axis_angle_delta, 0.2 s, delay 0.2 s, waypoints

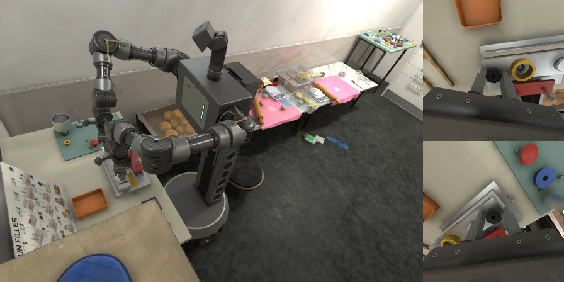R 511 -135 119, 0 0 -100, -42 -91 0, 40. L 508 61 118, 0 0 -100, -34 -94 0, 29. Base. Camera 684 779 1118, -48 -52 -71, -83 53 17

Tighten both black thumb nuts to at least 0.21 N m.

right position: 0.0 0.0 0.0; rotation: -0.08 0.20 -0.98 0.2; gripper: 0.0
left position: 0.0 0.0 0.1; rotation: 0.05 0.04 -1.00 0.5; gripper: 0.0
base: 0.0 0.0 0.0
